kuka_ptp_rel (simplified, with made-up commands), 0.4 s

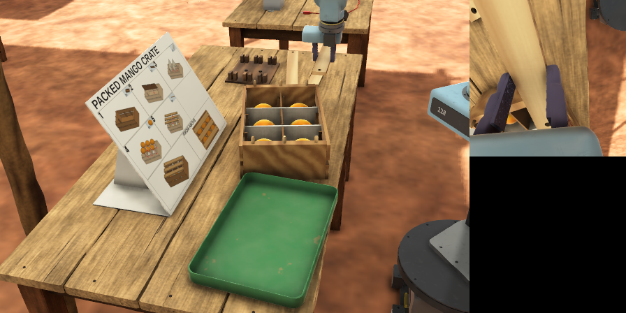R joints 25 31 -16 118 -13 37 -98, 391 -290 151, -11 -13 -99, -80 60 0, 37. Torso joints 531. Camera 1093 902 708, -27 -80 -54, -94 35 -4

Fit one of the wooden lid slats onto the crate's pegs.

PTP_REL {A1 -9.61, A2 2.72, A3 2.64, A4 -10.20, A5 -3.15, A6 9.88, A7 4.44}
GRIP(0.0)
